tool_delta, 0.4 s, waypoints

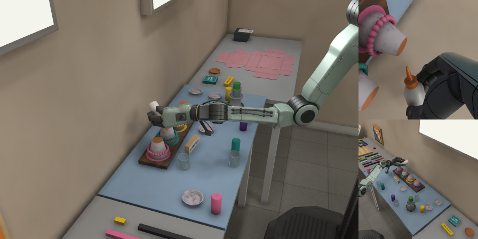R -90 709 1204, -58 20 79, -81 0 -59, 37, tips 20 28 148, 31 84 150, 8 84 150, -13 51 67. Base. Camera 1699, 0 52 85, 100 1 0

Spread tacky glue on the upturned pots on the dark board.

R503541495494480499485t501507498i499496499m500496499r500499500 B500500500
